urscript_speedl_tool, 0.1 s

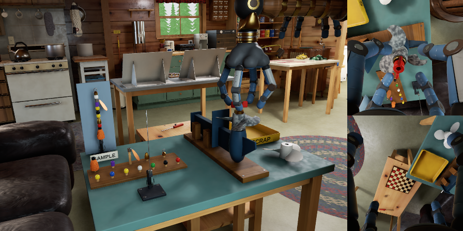R 534 16 1114, 0 100 0, -100 0 -1, 195, tips 0 -110 179, 109 0 179, 0 109 179, -109 0 179. L 215 209 825, 0 100 0, 83 0 -56, 78, tips 0 47 179, 47 0 178, 0 -50 180, -47 0 179. Camera 439, -1 29 96, 100 3 0

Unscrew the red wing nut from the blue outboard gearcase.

speedl(in_tool([0.000, -0.001, 0.000, 0.00, 0.00, 0.00]), a=5) # right
rq_move(0) # right
set_thumb([0.000, 0.000, 0.000]) # right
set_index([0.000, 0.000, 0.000]) # right
set_middle([0.000, 0.000, 0.000]) # right
set_ring([0.000, 0.000, 0.000]) # right
speedl(in_tool([-0.002, -0.001, -0.002, 0.00, 0.00, 0.00]), a=5) # left
rq_move(159) # left
set_thumb([0.000, -0.018, 0.005]) # left
set_index([-0.010, 0.000, 0.000]) # left
set_middle([0.000, 0.000, 0.000]) # left
set_ring([0.010, 0.000, 0.000]) # left
